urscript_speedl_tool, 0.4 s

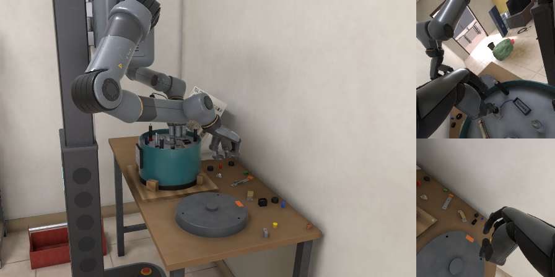R 77 477 1168, 1 100 0, 93 -1 38, 1, tips 17 34 108, 25 59 109, 6 44 75, -13 40 67. L -106 485 1339, 3 100 -8, -19 8 98, 17, tips 17 -31 123, 25 -64 125, 6 -64 125, -13 -40 66. Base. Camera 682, 1 33 94, 100 -5 0

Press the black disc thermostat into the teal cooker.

speedl(in_tool([0.000, 0.000, 0.000, 0.00, 0.00, 0.00]), a=5) # right
rq_move(251) # right
set_thumb([0.000, 0.000, 0.000]) # right
set_index([0.000, 0.000, 0.000]) # right
set_middle([0.000, 0.000, 0.000]) # right
set_ring([0.000, 0.000, 0.000]) # right
speedl(in_tool([0.010, 0.026, -0.030, -0.14, 0.00, 0.00]), a=5) # left
rq_move(203) # left
set_thumb([0.000, 0.000, 0.000]) # left
set_index([0.000, 0.000, 0.000]) # left
set_middle([0.000, 0.000, 0.000]) # left
set_ring([0.000, 0.000, 0.000]) # left
set_base([0.000, 0.000, -0.003])
